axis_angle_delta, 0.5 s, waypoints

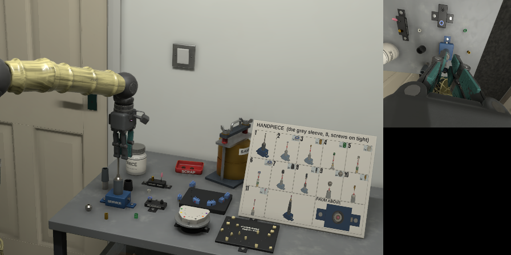R 640 -226 200, -1 0 -100, -57 -82 0, 14. Base. Camera 562 -1902 896, 17 93 -34, 99 -16 5

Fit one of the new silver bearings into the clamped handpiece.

position: 0.1 0.0 -5.9; rotation: -0.83 -0.43 -0.36 0.2; gripper: 0.0
base: 0.0 0.0 0.0
